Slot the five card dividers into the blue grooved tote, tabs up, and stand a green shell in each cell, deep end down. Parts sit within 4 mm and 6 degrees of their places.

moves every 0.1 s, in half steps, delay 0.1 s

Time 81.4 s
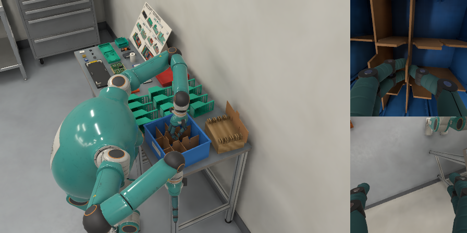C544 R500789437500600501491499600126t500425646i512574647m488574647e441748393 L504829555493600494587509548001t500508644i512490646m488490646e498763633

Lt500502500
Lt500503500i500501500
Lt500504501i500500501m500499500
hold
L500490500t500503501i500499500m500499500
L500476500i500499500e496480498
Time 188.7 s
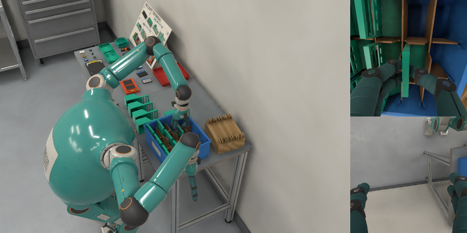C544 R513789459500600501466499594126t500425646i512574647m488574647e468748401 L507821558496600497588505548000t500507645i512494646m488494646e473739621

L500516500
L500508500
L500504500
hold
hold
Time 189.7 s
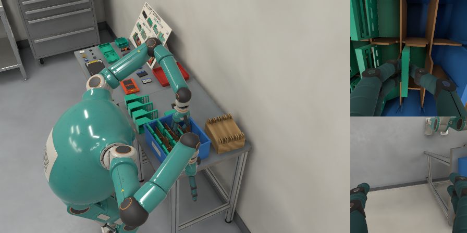C544 R513789459500600501466499594126t500425646i512574647m488574647e468748401 L508824558496600497588505548000t500507645i512493647m488493646e474741621

L493500496t500505500i500496500m500496500
L491488496t500510500i500489500m500489500
L492472494i500487500m500486500e490478497
L494456495i500487501m500486501
L496446498500498500500t500503500i500495500m500496500
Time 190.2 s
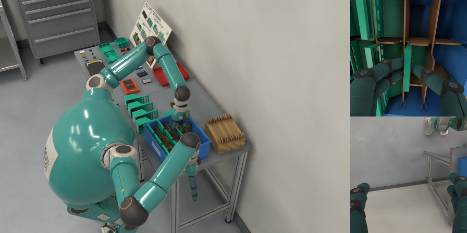C544 R513789459500600501466499594126t500425646i512574647m488574647e468748401 L506820557496600497588505548017t500517645i512483646m488482646e473739621

L500452513502488501500i500501500m500501500
L505462530502476501500i500503500m500503500
L512480555504456500500e472484524
L520494577506438501500e469488531
L524500590507428504500e469494536
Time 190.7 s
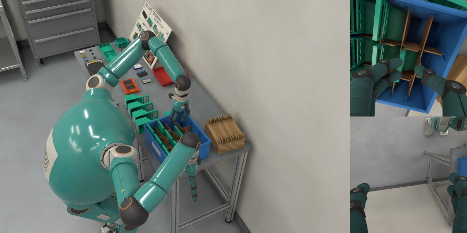C544 R513789459500600501466499594126t500425646i512574647m488574647e468748401 L508810566496600498573504568020t500519645i512482646m488481646e467734625

L526500596506424505500e470500537
L525502598506422505500e473500531
L524504595506424505500e475502528
L524500595506424505500e479504523
L524506595505426507500e485510521
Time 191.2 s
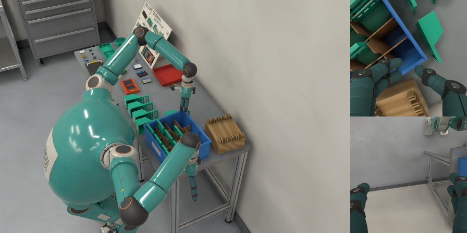C544 R513789459500600501466499594126t500425646i512574647m488574647e468748400 L514811592493600499510502600020t500519645i512482646m488482646e459733634

L522520585504432506500e493516519
L517542569502444505500e501522516
L512564542503466504500
L506576519502484501500
L502564505
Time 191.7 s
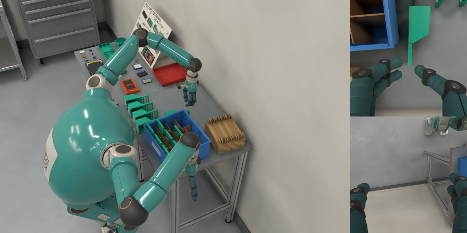C544 R513789459500600501466499594126t500425646i512574647m488574647e468748400 L519821610490599496461499592020t500519645i512482646m488482646e458738638

L499540502
L498518499
hold
hold
hold
L498518499
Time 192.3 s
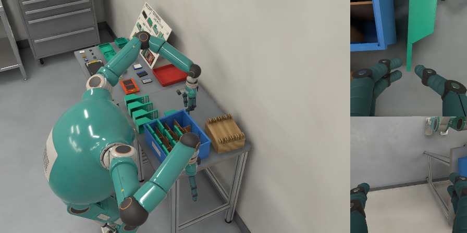C544 R513789459500600501466499594126t500425646i512574647m488574647e468748400 L519829610490599496461500592020t500519645i512482646m488482646e460743639

L496536500500498500500e507510499
L494554499e510516498
L495560497e512522499
L494556499e510524503
L495540502e504518504
